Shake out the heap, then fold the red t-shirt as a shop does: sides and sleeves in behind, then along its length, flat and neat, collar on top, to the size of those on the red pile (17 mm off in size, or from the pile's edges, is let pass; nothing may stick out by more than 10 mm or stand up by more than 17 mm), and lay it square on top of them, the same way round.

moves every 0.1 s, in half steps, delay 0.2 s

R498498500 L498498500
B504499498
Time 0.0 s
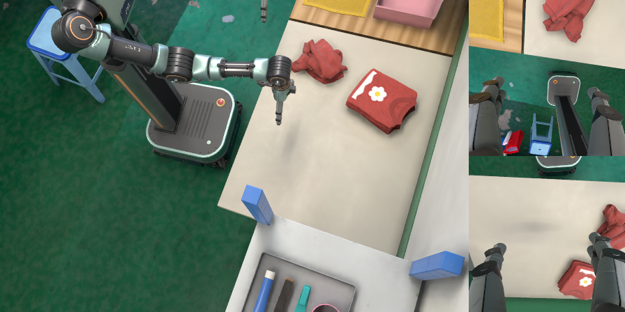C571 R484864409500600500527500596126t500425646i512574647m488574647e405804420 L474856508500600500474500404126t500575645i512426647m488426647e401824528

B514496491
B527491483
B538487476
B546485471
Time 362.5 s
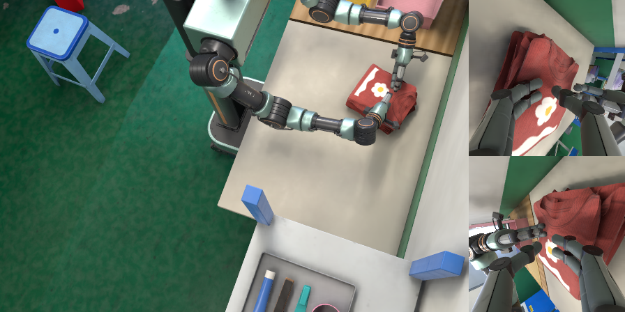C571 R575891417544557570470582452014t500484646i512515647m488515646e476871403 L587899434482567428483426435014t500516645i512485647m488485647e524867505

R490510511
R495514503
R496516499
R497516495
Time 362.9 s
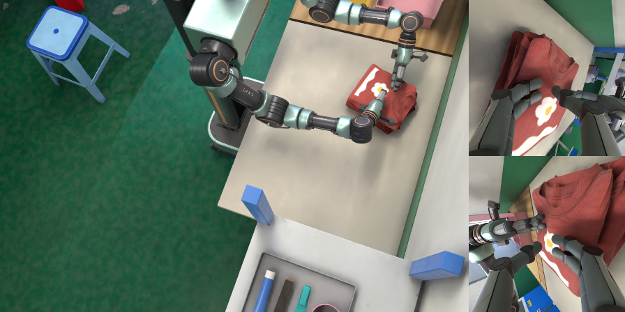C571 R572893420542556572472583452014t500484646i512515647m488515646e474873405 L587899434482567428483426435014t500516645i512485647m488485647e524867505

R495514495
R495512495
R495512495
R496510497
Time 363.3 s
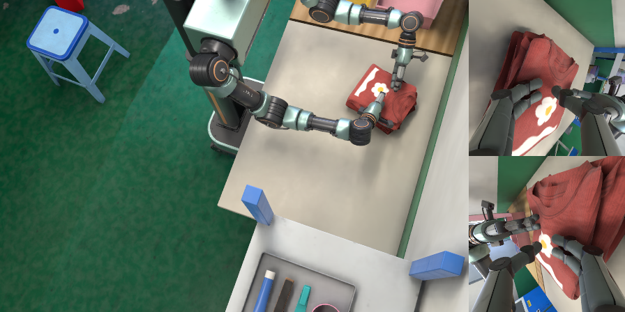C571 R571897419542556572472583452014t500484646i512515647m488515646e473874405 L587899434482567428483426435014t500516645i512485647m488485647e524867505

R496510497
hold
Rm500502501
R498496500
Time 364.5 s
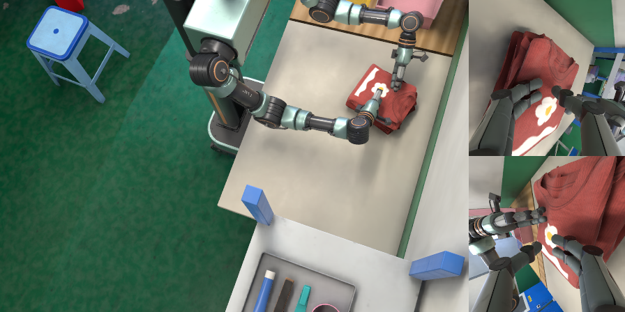C571 R568892421540553575475585453015t500484646i512515647m488516647e471874405 L587899434482567428483426435014t500516645i512485647m488485647e524867505

R476502524506492499500
R481506515504494499500
R489510506
R496514501
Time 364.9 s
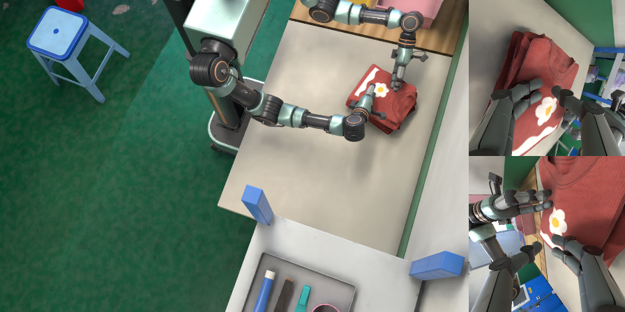C571 R562891427536550579479587455014t500484646i512515647m488515647e469877408 L587899434482567428483426435014t500516645i512485647m488485647e524867505

R496516499
R496516497
R497514495
R497514495
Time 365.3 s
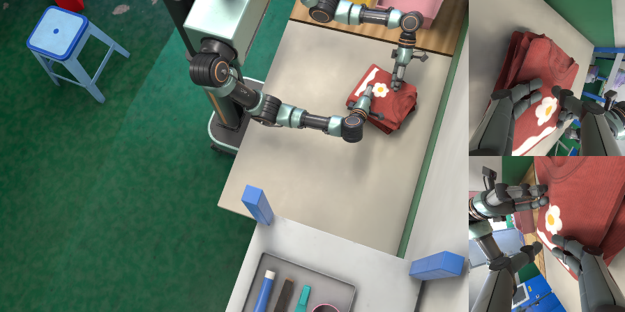C571 R561894427535549580480587455014t500484646i512515647m488515647e467877409 L587899434482567428483426435014t500516645i512485647m488485647e524867505

R494512497
R496512497
R498510500
R498506500m500502499
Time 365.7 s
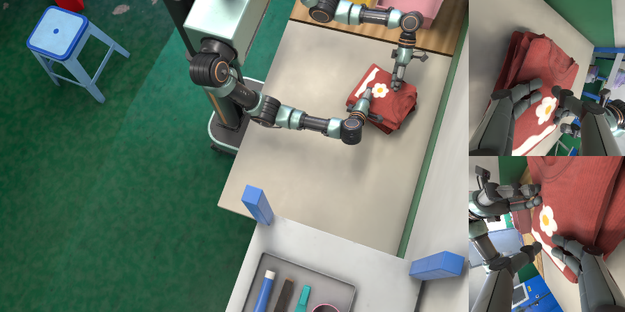C571 R561897427535549580480587455014t500484646i512515647m488514647e466878408 L587899434482567428483426435014t500516645i512485647m488485647e524867505

L498502502
R498496500m500503500 L498496502
R498486500 L498488502
R498476500i500503501m500504501 L500478502
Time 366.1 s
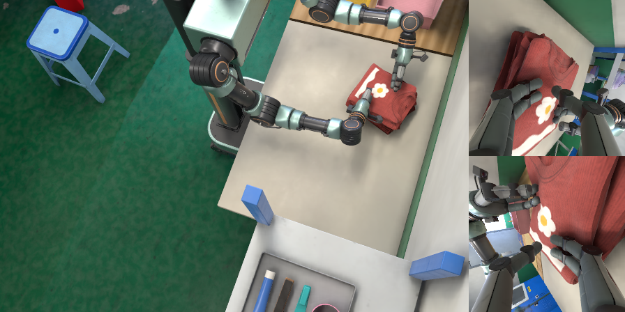C571 R561898426536549579480587455012t500484646i512513646m488513645e466878408 L587899434482567428483426435014t500516645i512485647m488485647e524867505

R496470499m500503501 L499470504
R493468495i500501500 L503466509i500501500m500498500
R489470490m500499501 L506468511m500503499
R488474488i500499500m500499500 L508474513m500505499
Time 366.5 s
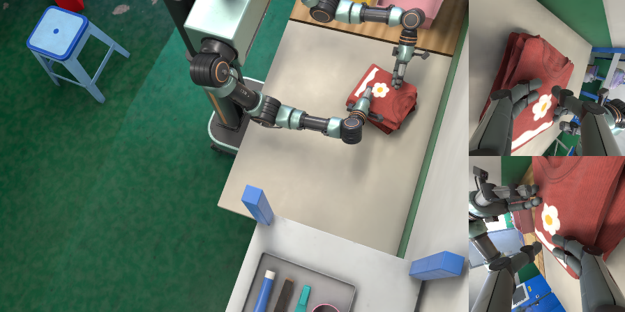C571 R560894426535549579480587455015t500484646i512516647m488516646e466878408 L587895434482567428484426435017t500516645i512484647m488479648e524867505

R488482488 L508482513m500505499
R491492490 L505488507
R494496497
hold
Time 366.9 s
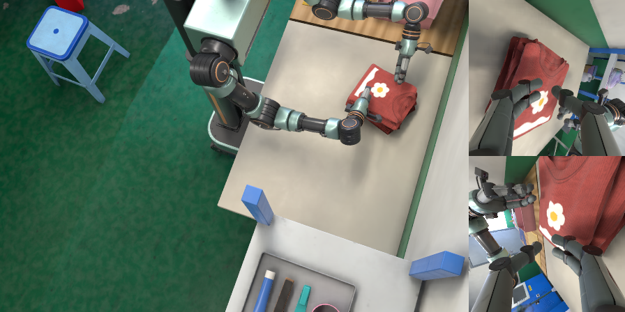C571 R558889423535549579480587455014t500484646i512515647m488515647e465878406 L589890437482567428484426435015t500516645i512485647m488483647e526865507

R498498502
Rt500498500i500503500m500502500 Lt500503500i500497500m500498500
R498496498 L498498502500500498500
R499494494498500502500t500496500i500504500m500503500 L497494504499500496500t500504500i500496500m500497500
R498490489496502501500t500496500i500504500m500504500 L497490506499502492500t500503500i500496500m500497500
R496486485496504501500 L497486508502502488500t500503500m500497500
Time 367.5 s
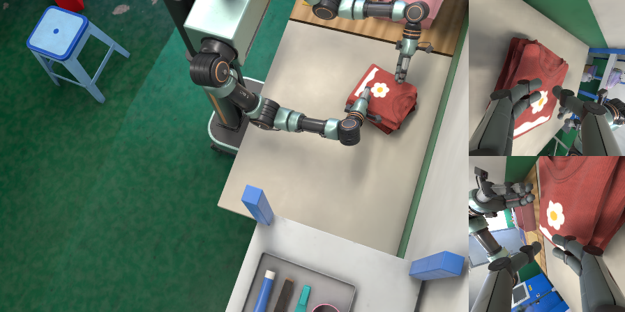C571 R558889423535549580480587455017t500482646i512517647m488517647e465878405 L590890437482567428483426435017t500518646i512484647m488483647e527865507

R497484481495504503500t500496500i500504500m500504500 L495482507502502486500t500504500i500496500m500496500
R498480477495504503500m500504500 L495480507501504484500
R498480477495504503500t500495500i500505500m500505500 L497482508501504484500t500505500i500495500m500495500
R499482480495506503500t500497500 L496482510503504484500t500503500
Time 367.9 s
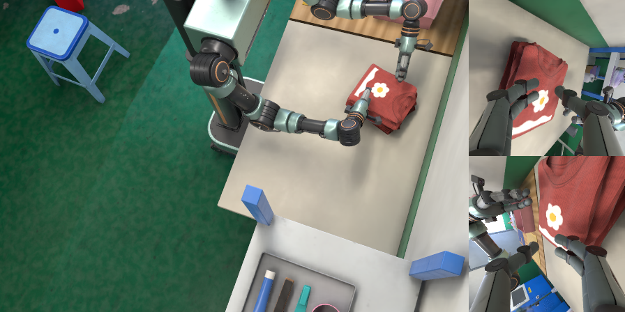C571 R558887420536552577477585453025t500478646i512520647m488520647e466878404 L589888438486569429477428435025t500522646i512480647m488480647e525867508

R499482482495506503500t500495500i500505500m500505500 L497482508503504484500t500505500i500495500m500495500
R499482482495504505500t500497500m500503500 L497482508501504484500t500503500
R499484482493504505500t500495500i500505500m500505500 L497482506501502484500t500505500i500495500m500495500
R501484482493504503500t500497500m500503500 L497484506501502484500t500503500i500497500
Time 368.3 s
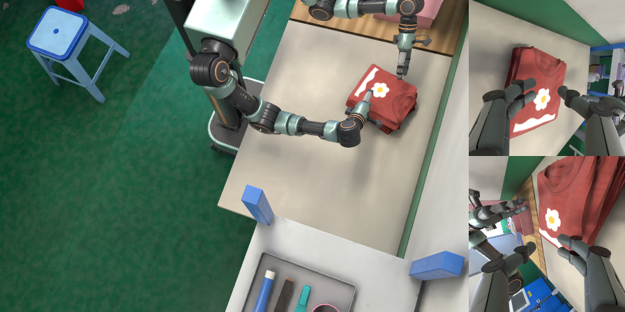C571 R558883415538556574473583451035t500474646i512525647m488525647e466877400 L589884440493571430466432435034t500526646i512475647m488475647e523868509

R501484484495506503500t500495500i500505500m500505500 L497484506501504482500t500505500i500495500m500494500
R499484484495506503500t500497500 L497484506501504482500t500503500i500497500m500497500
R501486484493504503500t500494500i500506500m500506500 L497484506503504484500t500506500i500494500m500494500
R500486486494502501500t500497500i500503500m500503500 L497486504503504484500t500503500i500497500m500497500
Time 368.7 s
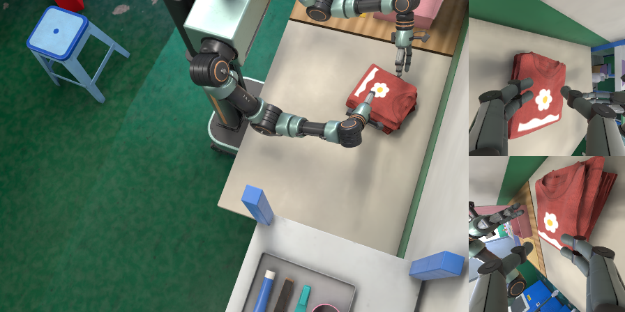C571 R558880411538560570469580449044t500469646i512530647m488530647e468875398 L589881441500572430457437435044t500531646i512470647m488470647e521870509

R502488486494504499500t500494500i500506500m500506500 L497486504501504484500t500506500i500494500m500494500
R502488486494504499500t500497500i500503500m500503500 L497486504501502484500t500503500i500496500m500497500
R502486488494504499500t500494500i500506500m500507500 L497486506501502484500t500506500i500493500m500494500
R502486488t500497500i500503500m500504500 L499486504501504484500t500503500i500497500m500497500
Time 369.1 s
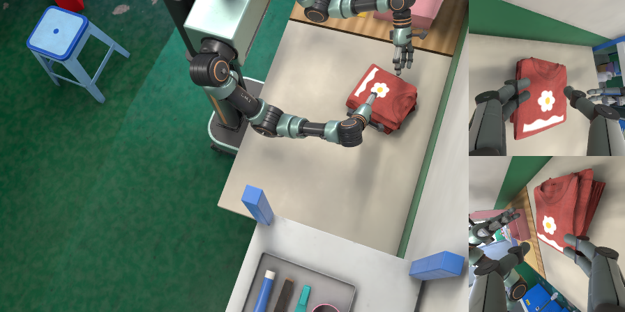C571 R559878408539563567466577446054t500464646i512535647m488535647e469874396 L589878442507572431448444436054t500536646i512465647m488465647e519872509

R502488488496502501500t500493500i500507500m500507500 L499488504503504484500t500507500i500494500m500493500
R502488486494504501500t500496500i500504500m500503500 L497488504502502486500t500504500i500497500m500496500
R502488488494504499500t500493500i500507500m500506500 L497488504501502484500t500507500i500493500m500493500
R502490488494504499500t500496500i500504500m500504500 L499488504501504484500t500503500i500496500m500496500
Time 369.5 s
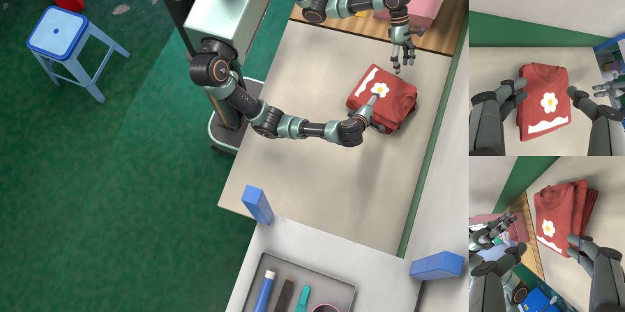C571 R560875405541566563465575444065t500459646i512540647m488541647e470873395 L590876443514571431440451437064t500541646i512460647m488460647e517873509

R504490490494502501500t500494500i500506500m500507500 L499488504503504484500t500506500i500493500m500494500
R504490490494502501500 L499488504503504484500
R504490490494504499500t500494500i500506500m500506500 L498490502501504484500t500506500i500494500m500494500
R504490490494504499500t500496500 L498490502501502484500
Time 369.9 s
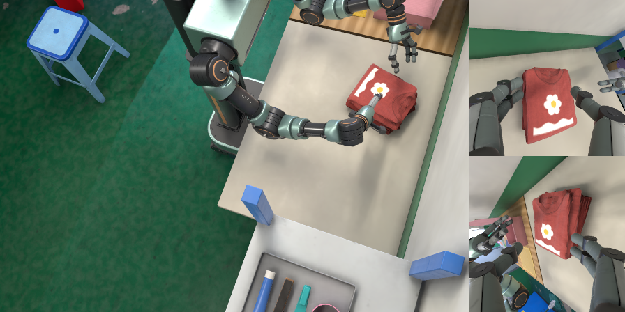C571 R561874402542569559463573442077t500452646i512546647m488546647e472872394 L590873443521570432433459438076t500547646i512454647m488454647e515874509

R503492492494502499500t500494500i500506500m500505500 L498490502500502486500t500506500i500494500m500494500
R503494494496502499500t500497500i500503500 L498492500500502488500t500503499i500497499m500497499
R503494496498502500500t500494500i500506500m500506500 L500496500501502492500t500506499i500494499m500494499
R502496498498502500500i500504499 L500496502501502496500t500504500i500496500
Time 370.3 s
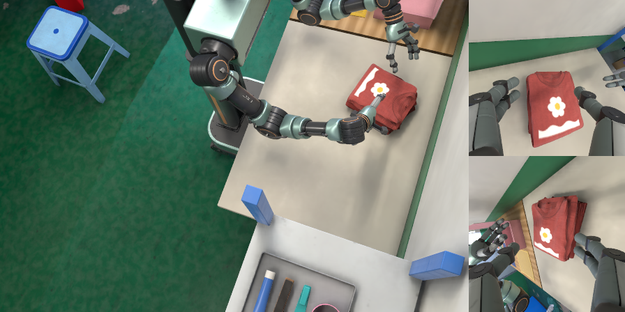C571 R562872400544571555462570440089t500446646i512552647m488552647e473871393 L590872444527568432428468439088t500553646i512448647m488448647e513876509

L498496502500500498500
hold
Ri500501500
hold
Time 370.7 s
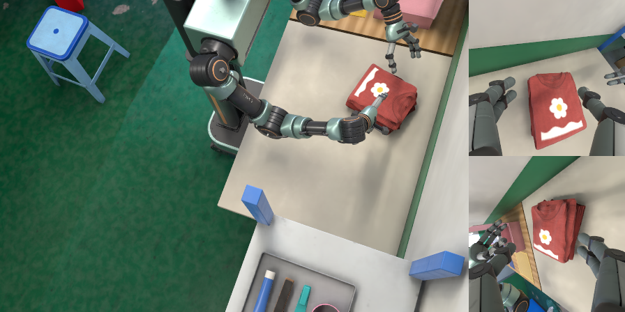C571 R563872399544572554461569439099t500441646i512557647m488558647e474870394 L590871444529567432426471440099t500559645i512442647m488443647e512876509

Rt500503499i500498500m500498499 Lt500497500i500503500m500503500
R498500500t500506500i500496500m500498500 L500500500500500502500t500493500i500502500
R498502500t500503500i500497500 L500502498499500504500t500495500i500502500m500503500
R498506502502498500500t500503501i500497501m500497501 L501506496499498508500t500499500
R498510502502496500500t500511501i500491501m500490501 L503510494498496512500t500494501i500507501m500507501
